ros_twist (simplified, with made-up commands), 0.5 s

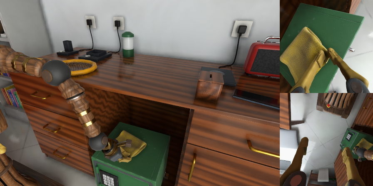R 427 -46 758, 0 0 -100, 0 100 0, 100. L 583 348 416, 35 47 -81, 66 -74 -14, 10. Camera 821 -99 1043, -32 82 -48, 93 37 1

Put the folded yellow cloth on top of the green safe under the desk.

right_twist: {linear: {x: 0.000, y: 0.000, z: 0.000}, angular: {x: 0.00, y: 0.00, z: 0.00}}
right_gripper: {position: 0.100}
left_twist: {linear: {x: -0.013, y: -0.003, z: 0.056}, angular: {x: -0.01, y: -0.05, z: 0.19}}
left_gripper: {position: 0.036}
